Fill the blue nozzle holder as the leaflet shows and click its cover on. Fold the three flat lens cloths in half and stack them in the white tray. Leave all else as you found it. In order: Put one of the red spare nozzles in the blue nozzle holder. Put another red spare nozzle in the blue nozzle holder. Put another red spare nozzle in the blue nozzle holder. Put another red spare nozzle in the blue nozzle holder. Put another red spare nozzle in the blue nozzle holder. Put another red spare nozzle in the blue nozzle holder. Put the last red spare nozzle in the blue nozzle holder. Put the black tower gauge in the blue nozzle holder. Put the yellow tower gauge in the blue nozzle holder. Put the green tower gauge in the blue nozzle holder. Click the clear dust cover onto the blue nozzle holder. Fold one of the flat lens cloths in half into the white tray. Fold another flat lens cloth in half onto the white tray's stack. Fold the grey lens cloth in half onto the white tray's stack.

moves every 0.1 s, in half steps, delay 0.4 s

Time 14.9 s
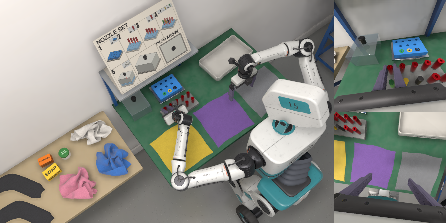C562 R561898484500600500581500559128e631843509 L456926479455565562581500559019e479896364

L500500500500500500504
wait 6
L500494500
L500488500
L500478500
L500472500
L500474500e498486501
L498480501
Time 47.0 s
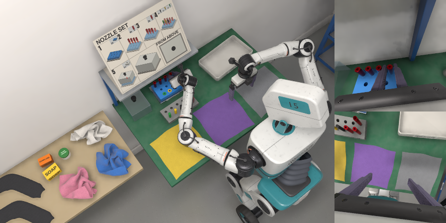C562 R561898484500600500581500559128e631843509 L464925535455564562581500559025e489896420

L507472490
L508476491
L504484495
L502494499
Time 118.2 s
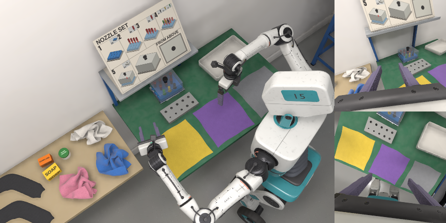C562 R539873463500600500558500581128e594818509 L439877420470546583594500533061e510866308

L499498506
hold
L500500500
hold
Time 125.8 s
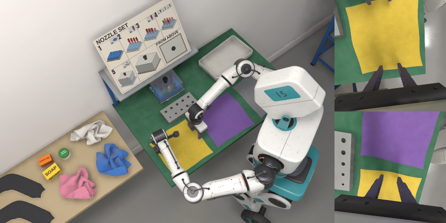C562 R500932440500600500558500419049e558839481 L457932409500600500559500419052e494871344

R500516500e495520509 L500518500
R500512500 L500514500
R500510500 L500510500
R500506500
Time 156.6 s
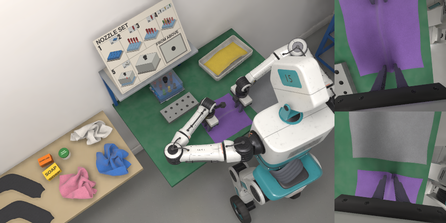C562 R561939480500600500552500415026e623837505 L516939452500600500552500414025e474870390

R500506500500500500493 L498506499501500498493
hold
L498506499
hold
R502506501500500500495 L498506499499500502494
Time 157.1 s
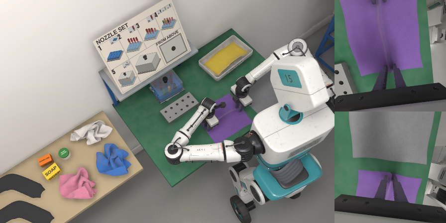C562 R561939480500600500552500415014e623837505 L516939452500600500552500414014e474870390

hold
hold
hold
R499506502500500500495 L500506500498500499495
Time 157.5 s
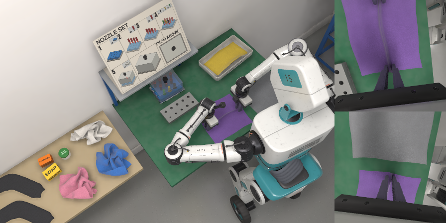C562 R561939480500600500552500415008e623837505 L516939452500600500552500414007e474870389

hold
L498506499500500500500
hold
hold
hold
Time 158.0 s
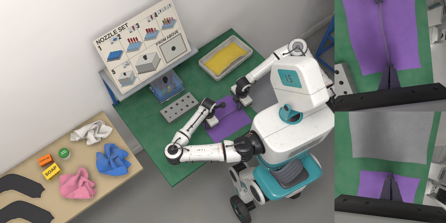C562 R561939480500600500552500415003e623837505 L516939452500600500552500414002e474870390

R499500502 L500500500
R499496502 L500496500
R499486502 L500486500
R502476501 L500476500
R503470499 L498470499
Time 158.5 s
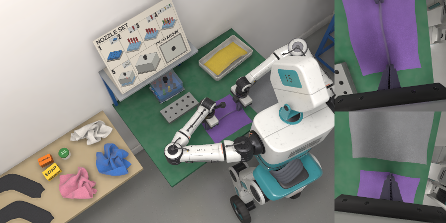C562 R561939480500600500552500415003e623837505 L516939452500600500552500414002e474870390

R500466500 L498468499
R500466500e508478493 L500464500
R500466500 L500464500e498482504
R500464500 L499464502
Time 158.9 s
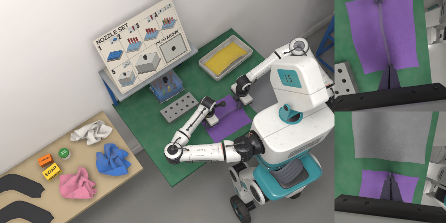C562 R561935480500600500552501415003e624836505 L516935452500600500552500414002e473869390

R500464500 L500466500
R500466500 L500466500
R500466500 L500466500
R500464500 L500466500
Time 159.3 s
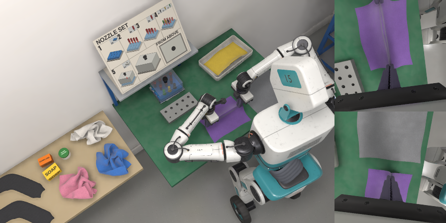C562 R561927480500600500552500415003e626831504 L516927452500600500552500414002e473866390

R500464500 L498464499
R500464500 L500464500
R500466500 L500466500
R502466501 L500466500
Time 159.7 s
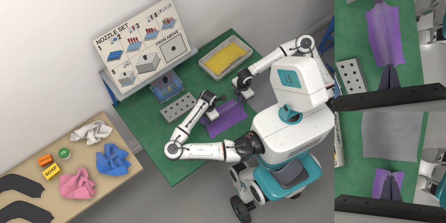C562 R561918480500600500552500415003e629828503 L516918452500600500552500414002e473863391

R500466500 L500466500
R500470500 L500470500
R500476500 L497476501
R500486500 L500486500
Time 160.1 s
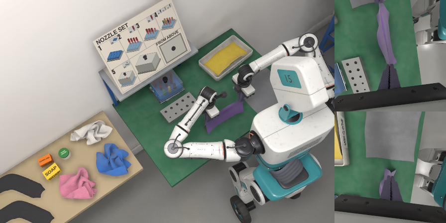C562 R561911480500600500552500415003e631825502 L516910452500600500552500414002e473861392

hold
R500500500
hold
hold
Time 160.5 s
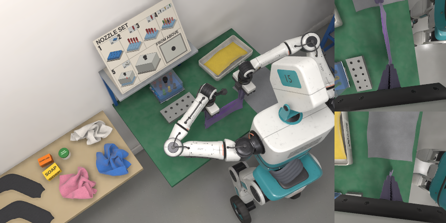C562 R561905480500600500552500415003e632823501 L516905452500600500552500414002e474859393

R504498505 L503498504
R507496513502500501500e511492501 L508496511502500501500
R513494523504498502500e520488504 L513492521504498502500
R518490533505498503500 L519490531507498504500
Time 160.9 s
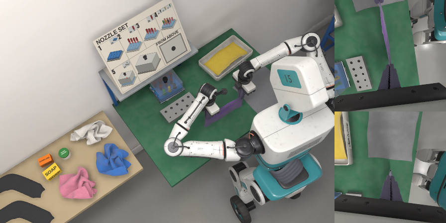C562 R561905480500600500552500415003e632823501 L516905452500600500552500414002e474859393

R524488543507498504500 L526488540509498505500
R529484550509498505500 L531484547509498505500
R532482554509498505500 L534482551509496505500
R531482556509498505500 L534484551509496505500
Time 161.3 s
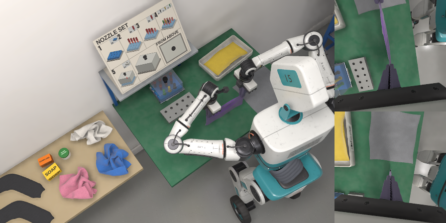C562 R563904483499600502553502415003e634822502 L518904455499600502552502415002e474858396

R531484556509498505500 L534484551511498506500e520476555
R532484554511498506500 L534484551511498506500e522462547
R531486556509498505500 L531486551509498505500e525464546
R527490558509496505500 L530490553509498505500e528474549
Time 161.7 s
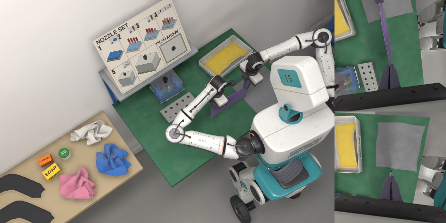C562 R571900496494599509554511416003e647820505 L526900467494599508554510417002e477855412

R524496561509496505500 L526494556509496505500
R524498561507498504500 L525498557509496505500
R523500563507498504500 L525500557509498505500
R523498563509496505500e535510503 L525500557507498504500
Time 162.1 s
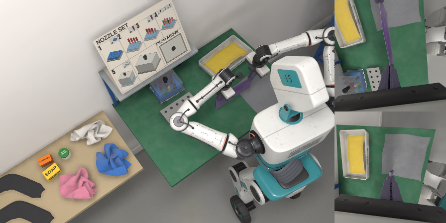C562 R576897506490598514555517418003e656820506 L532897476491599514555517418002e481849420

R521498562509496505500e536508501 L524500556507496504500
R521498562507498504500 L525498555508496507500
R523500563507498504500 L526498556508498507500
R523500563507498504500 L525500557509498505500
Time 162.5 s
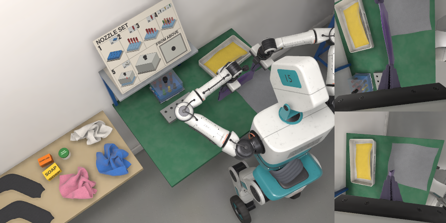C562 R581897520486597519556524421003e664823508 L538897489487597519556523420002e487846431

R521500562508496507500 L523500558509496505500
R519500561508496507500 L521498557509496505500
R508498564509498505500 L514498558509498505500
R497498564509498505500 L499500559508498507500
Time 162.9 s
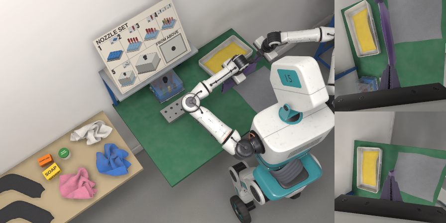C562 R587897535482595524557530424003e673827509 L544897503482595524557530424002e497845442

R488500564509498505500 L490500560508498507500e526496519
R485500565508498507500e487508507 L487500561509498505500e522496514
R483500564508498507500 L487500561509498505500e522498514
R484498562510498508500 L485498560510498508500
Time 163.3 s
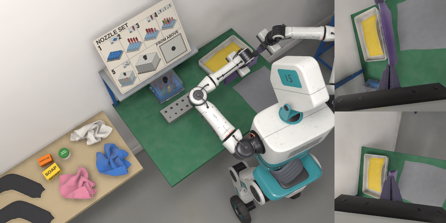C562 R589897549478593529558537427003e677831510 L547897516477593528557536427002e505844449

R481500560510498508500 L479500559510500508500
R473500558510500508500 L474500556510500508500
R464502553510500508500 L465502551510500508500
R460502551510500508500 L461502549510500508500
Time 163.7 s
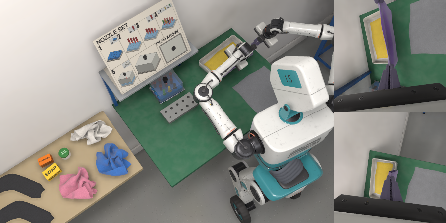C562 R586897561474591533557542430003e674833511 L544897527474591532557541429002e509844452

R460502548510500508500 L459502550511500506500
R460500548511500509500 L459502550512500507500
R459502550511500509500 L459502550511500509500
R459502550510500508500 L460502549510500508500
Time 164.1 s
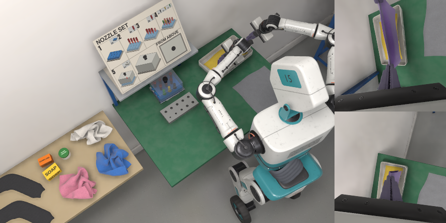C562 R580897573469587538555549433003e669836514 L538897539468587537555549432002e513845455

R460502548510500508500 L460504548510500508500
R461504547511500509500 L460504548510500508500
R466512541510500508500 L469510540510500508500
R476520530507500504500 L477520529
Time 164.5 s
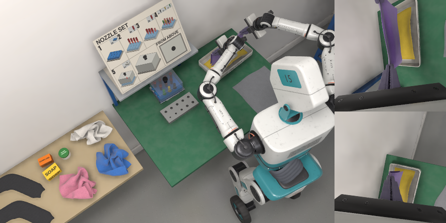C562 R571897584464582544552557436003e661840516 L529897550464583543552556436002e514847456

R485522519505500503500e480512503 L485524519504502505500
R490520510e488506500 L491520511
R496512507 L497512505502500501500
hold
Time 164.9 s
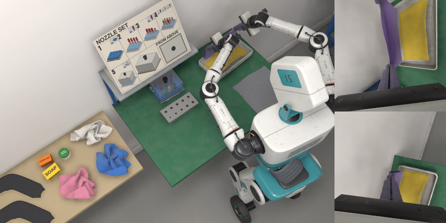C562 R562900594460578549549563440003e650846517 L521900560460578548550563440002e518852459

L500500500
hold
hold
hold
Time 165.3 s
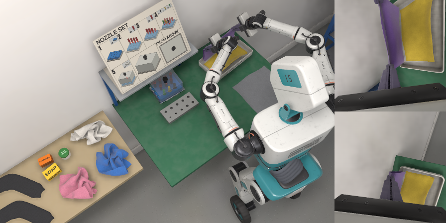C562 R561903596459577550549564441003e648847517 L520903562459577549548564440002e518853459

hold
hold
hold
hold
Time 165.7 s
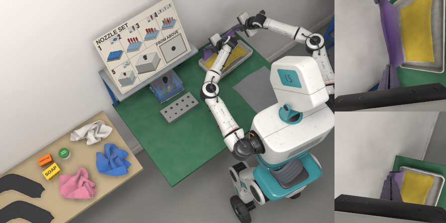C562 R561903596459577550549564441003e648847517 L520903562459577550548564440002e518853459

hold
hold
hold
hold
R499506502 L496506503
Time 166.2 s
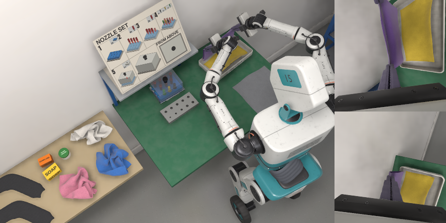C562 R561903596459577550549564441003e648847517 L520903562459577549548564440002e518853459

R495514504 L495514504
R494520506 L496520507
R497520505 L497522505
R499520502498500499500 L499522502
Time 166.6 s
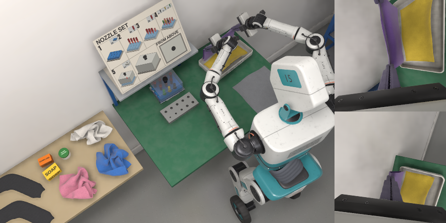C562 R561903596459577550549564441003e648847517 L520903562459577549548564441002e518853459

R502520496 L502520496499500497500
R507518492496500498500 L505518491497500496500
R514516487496500498500 L510516485496500495500
R518516480495500497500 L518516480495500497500
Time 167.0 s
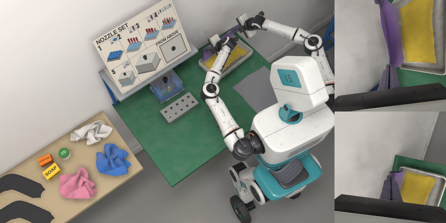C562 R560907597459577550549564441003e646850517 L519907563459577549548564440002e518856460

R520514477496500495500 L520514477495500497500
R521516475496500495500 L519516474495500497500
R521522475494500494500 L519522474494500494500
R521528475492500493500 L522528473492500493500
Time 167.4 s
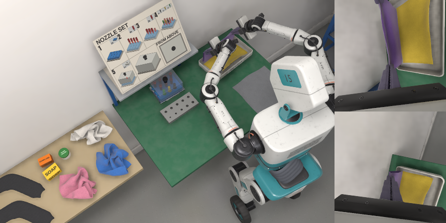C562 R562911595460578548550562440003e648851518 L520911561461579548550562439002e517857460

R522530473492500493500 L523530474492500493500
R523532474494500494500 L523532474494500494500e493506496
R523534474495500497500 L521534475495498497500
R520532477495500497500 L518532476495498497500
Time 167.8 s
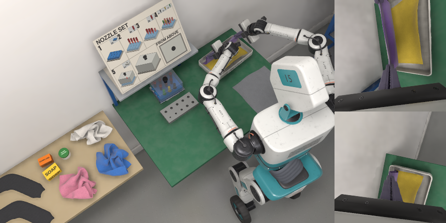C562 R566915590463581545552558437003e653849518 L524915556463581545551558437002e515858459

R519532478494500494500 L519532478494500494500
R517530477494500494500 L516530479494500494500
R516530479494500494500 L517530477495500497500
R517528482495500497500 L516526479495500497500
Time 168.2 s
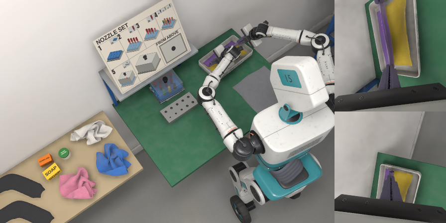C562 R571922584466585541554553435003e657850518 L529922550466585541554553435002e514860458

R514526483496500498500 L514524483
R512522486496500498500 L512522486496500495500
R509516487496500495500 L509518489
R507510492 L506510494
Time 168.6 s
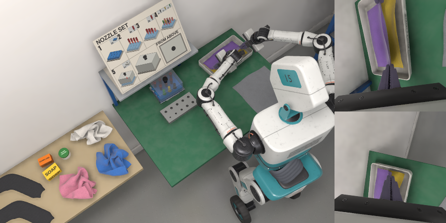C562 R575928579469587538556549433003e659851519 L533928545469587538555549433002e513863458

R503506495 L503506495498500499500
hold
hold
L500500500
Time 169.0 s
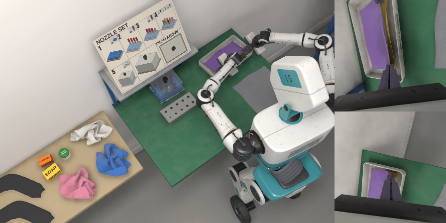C562 R577933576471589535557545431003e661852519 L536933542471589535557546431002e512866457

hold
R500500500500500500516 L500500500500500500516
hold
hold
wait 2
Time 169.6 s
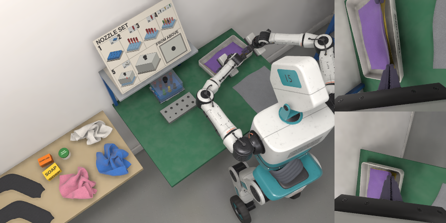C562 R578934575471589535557545431003e661852519 L536934541471589535557545431002e512866457

hold
hold
hold
hold
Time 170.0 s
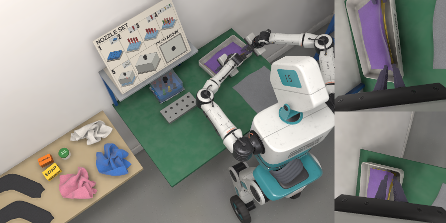C562 R578934575471589535557545431019e661852519 L536934541471589535557545431018e512866457

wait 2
R503496499 L503496499
R504490497 L504492497
R505486496 L506486494
R505482491e509482496 L505482491
R508478490 L507478492
R508474490 L508474490
R510470490 L511470488e496476495
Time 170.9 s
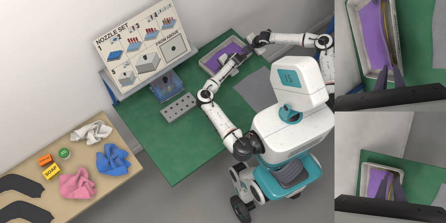C562 R578933575471589535557545431019e662851519 L537933541471589535557545431018e512865457

R512466486 L512466486
R513462484 L513460484
R511458483 L513458484
R513460484 L513460484
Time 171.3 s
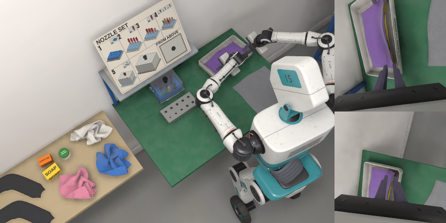C562 R580928573471589535557545431019e664848518 L538928539471589535557545431018e511863457

R512466486 L510466485
R507480492 L507480492
R502494496
hold
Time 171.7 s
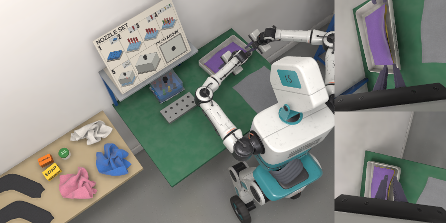C562 R582920570471589535557546431019e669844516 L541920536472589535557545431018e511858456

hold
R509500489496502498503 L509500487496502498503
R521502475493502496509e511488497 L521502475494502494509
R533502461490502492500 L529502464490502492500
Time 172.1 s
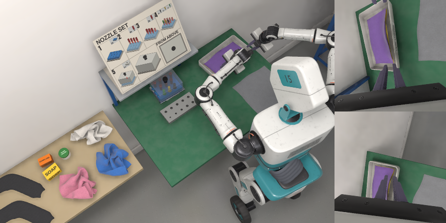C562 R584915568471589535557545431019e671842515 L542915534471589535557545431018e510856456

R542502452488502489506 L539502455487502491516
R547504444484504487500 L545504447483504489500
R549502440483504486507 L547504444483504486506
R552504439483502486500 L548504442483502486500
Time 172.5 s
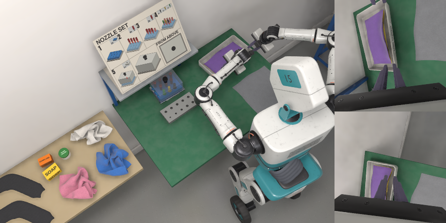C562 R586915566473590533557543430028e673841515 L544915532474591533557542430018e510855455

R552506439482504488500 L548506442482502488503
R552514439483504489500e524494490 L549512445483504489500e504506502
R549518440485502490505e524496490 L546520445485504490503e502508501
R548520442485502490500e525502491 L545522447487502491500
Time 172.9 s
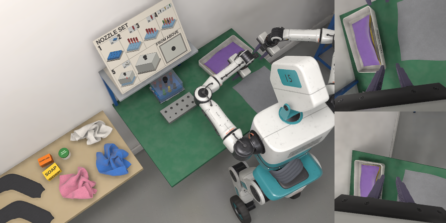C562 R597916552483596522559528424041e679838513 L555916519483596522558528424040e509857455

R550522443485502490503e527506492 L548522446487502491500
R550522443487502491500e528504490 L546522445487502491500
R547522444487502491500e525504491 L544522449487502491504
R537530454489502491500e518510496 L536530460490502492500
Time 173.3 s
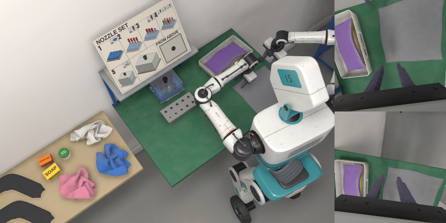C562 R607918541490599513559516421046e684838511 L564919508491599512558515420046e510858456

R524536470e509514500 L523536474494500494500
R512538486497500496500e502516505 L509536487495500497500
R505532496e496516507 L502530496
R500520500498500499500e495506504 L500520500
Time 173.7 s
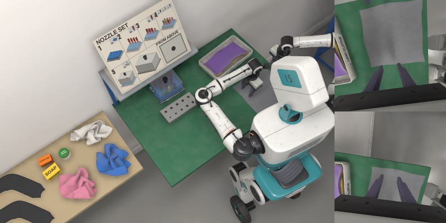C562 R617923528497600503558504419049e690839509 L574923497498600503558504418050e511862457

hold
hold
hold
R501508498500502500500 L499506502500502500500
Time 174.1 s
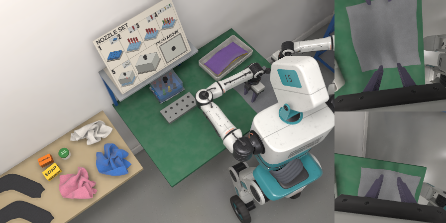C562 R621931524500600501558500418049e691842510 L577931493500600500558500418050e511866457

R501516494 L498514499
R500520496500502500500 L498520499
R501522498 L500522500
R500520500 L500522500
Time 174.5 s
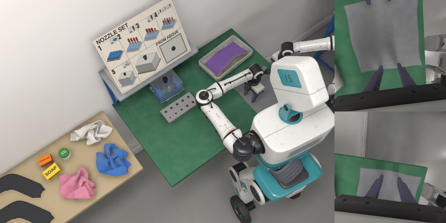C562 R621932524500600500557500418049e691842510 L577932493500600500557500418050e511867457

R500516500 L500518500
R500512500 L500512500
R500510500 L500510500
R500508500 L500508500
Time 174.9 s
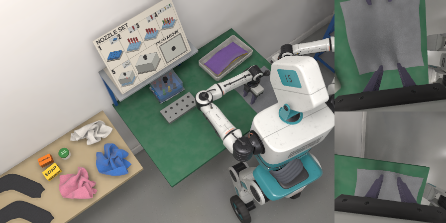C562 R621936523500600500556500417049e691844510 L577936493500600500557500418050e511869457

R500506500
L500506500
hold
hold
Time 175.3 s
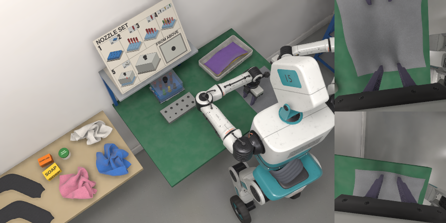C562 R621939523500600500556500417049e690845511 L577939493500600500557500418050e511871456

R500506500500500500495 L500506500500500500493
hold
hold
hold
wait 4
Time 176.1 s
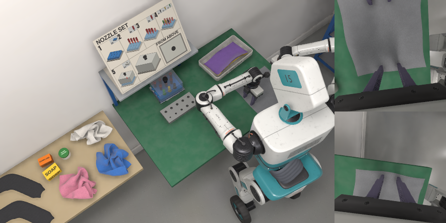C562 R621939523500600500556500417045e690845511 L577939493500600500557500418050e511871456

hold
hold
R500506500499500502493 L500506500500500500493
hold
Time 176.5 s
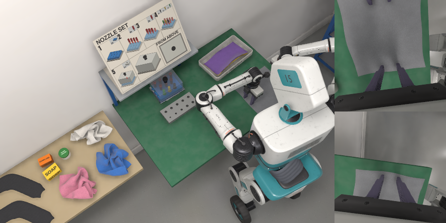C562 R621939523500600500556500417045e690845511 L577939493500600500557500418044e511871456

R500506500500500500493
hold
hold
hold
R499506502499500502493 L500506500500500500494
